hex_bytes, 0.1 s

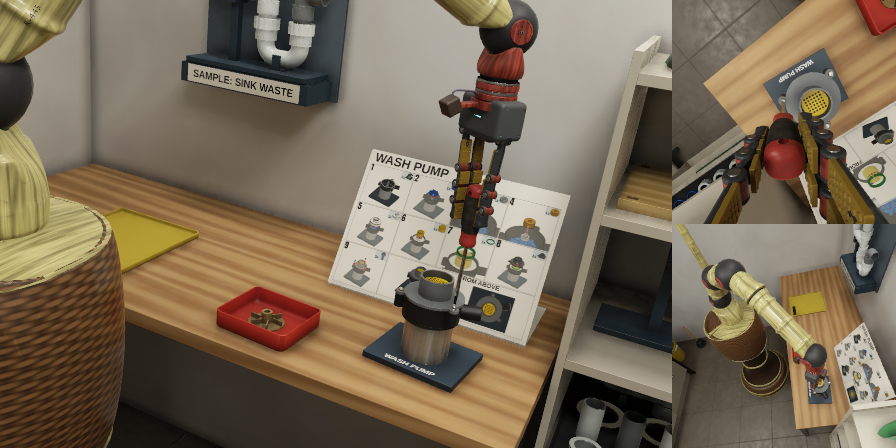R 256 364 1074, -1 100 -1, -49 0 87, 30. Base. Camera 666, 4 36 93, 99 -11 0

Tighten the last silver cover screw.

8008008008177EA531D6F800800800
